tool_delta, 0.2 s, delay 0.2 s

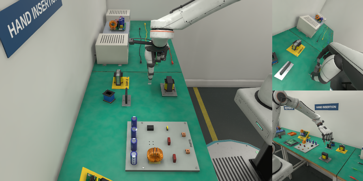R 72 539 886, -2 100 0, 0 0 100, 40, tips 21 25 176, 22 109 178, 9 64 89, -14 61 79, -31 59 72. Camera 690, 1 60 80, 100 -1 0

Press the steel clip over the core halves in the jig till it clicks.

R409537493500499501485t504541490i504460490r500501500l501500500
